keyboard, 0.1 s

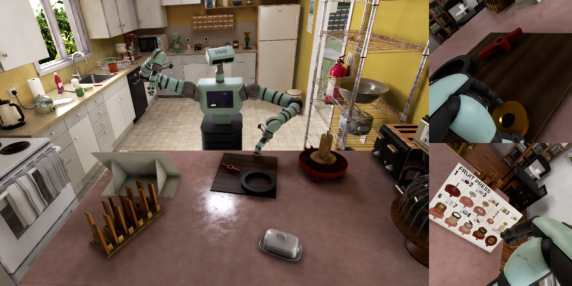R -369 459 1451, 0 100 0, -38 0 -93, 81, tips 13 -10 103, 18 89 104, 3 90 105. L 216 838 1312, -21 97 13, 53 0 85, 28, tips 13 -12 104, 13 -68 105, 5 -38 53. Base. Camera 879, -3 50 87, 100 5 0

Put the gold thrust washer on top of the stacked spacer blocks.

L> r1 x15
